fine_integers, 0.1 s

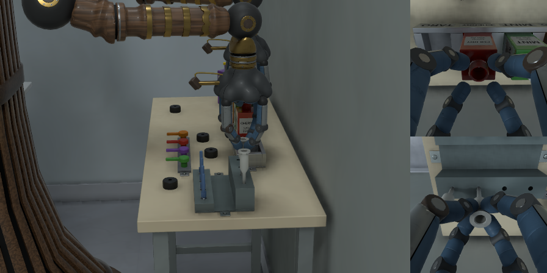R 596 -347 144, 0 0 -100, 71 70 0, 14, tips 0 -14 179, 17 0 178, 0 19 178, -16 0 179. L 637 -41 161, 0 2 -100, -71 71 1, 40, tips 0 30 179, 30 0 179, 0 -30 179, -30 0 179. Base. Camera 458 -1734 656, 3 94 -34, 100 -4 -1
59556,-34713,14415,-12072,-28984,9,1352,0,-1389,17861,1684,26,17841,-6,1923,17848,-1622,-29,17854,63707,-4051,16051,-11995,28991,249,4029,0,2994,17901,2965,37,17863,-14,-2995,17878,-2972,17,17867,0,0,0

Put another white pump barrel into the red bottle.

59495,-34711,17343,-12072,-28972,20,0,0,-329,17264,210,21,16980,-10,460,17028,-230,52,17072,63662,-3924,19064,-12252,28898,279,4025,0,3044,17873,3056,37,17870,-14,-2981,17881,-2984,17,17899,2,-4,2
